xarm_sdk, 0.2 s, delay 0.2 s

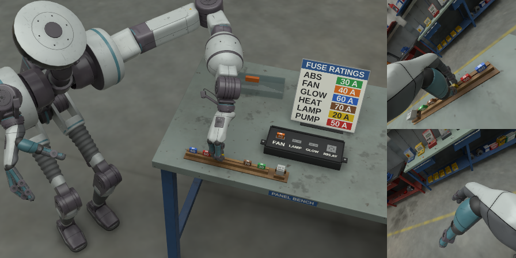R 570 -280 332, 70 41 -59, 22 -90 -37, 119, tips 21 -14 152, 30 130 154, 6 130 155. L 651 338 49, 15 4 -99, -53 85 -5, 6, tips 22 -43 154, 34 -69 155, 9 -69 155. Base. Camera 1579 -543 1494, -54 44 -72, 64 77 -1
right.set_servo_cartesian([569.5, -279.8, 331.6, -147.8, -46.0, -10.7])
right.set_gripper_position(850)
right.move_thumb(21.3, -13.6, 151.9)
right.move_index(29.9, 129.6, 153.6)
right.move_middle(5.7, 130.2, 154.5)
left.set_servo_cartesian([650.9, 338.4, 48.6, -177.1, 8.7, -147.4])
left.set_gripper_position(43)
left.move_thumb(21.6, -42.5, 153.6)
left.move_index(34.3, -68.6, 155.4)
left.move_middle(9.5, -69.3, 154.8)
base.move(0.0, 0.0, 0.0)

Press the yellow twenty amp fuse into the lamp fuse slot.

right.set_servo_cartesian([569.7, -279.8, 331.6, -147.8, -46.0, -10.7])
right.move_thumb(21.2, -13.5, 151.9)
left.set_servo_cartesian([652.7, 341.7, 77.1, -177.1, 8.7, -147.4])
left.set_gripper_position(0)
left.move_thumb(23.6, -65.0, 145.4)
left.move_index(31.5, -57.7, 150.1)
left.move_middle(8.2, -60.5, 149.4)
base.move(-0.1, 0.0, 0.0)
